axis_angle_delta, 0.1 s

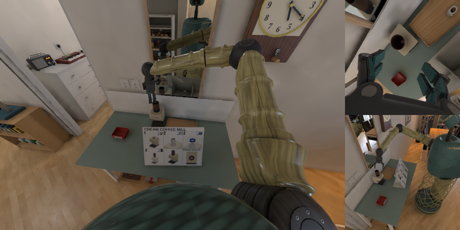R 852 -140 1120, 22 2 -98, -97 6 -21, 90. Base. Head -21 44. Camera 127 -30 1628, 67 -26 -70, -36 -93 0

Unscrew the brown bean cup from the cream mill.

position: 3.1 -2.9 -2.8; rotation: 0.09 0.44 -0.89 9.8
head: 0.1 0.0
